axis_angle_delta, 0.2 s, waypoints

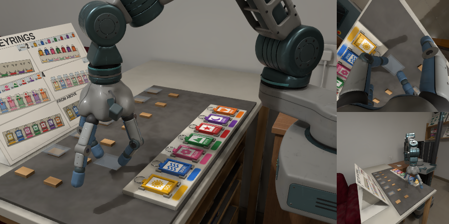R 479 258 924, 1 0 -100, 100 0 1, 38, tips 0 -29 156, 99 0 155, 0 28 156, -99 0 155. Camera 106 743 1276, 41 -82 -39, -89 -45 0

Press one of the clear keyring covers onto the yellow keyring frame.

position: -5.1 -1.3 -0.1; rotation: -0.24 0.97 0.04 0.6; gripper: 2.3; thumb: 0.0 0.3 -0.1; index: -0.2 0.0 0.0; middle: 0.0 -0.5 -0.2; ring: 0.1 0.0 0.0
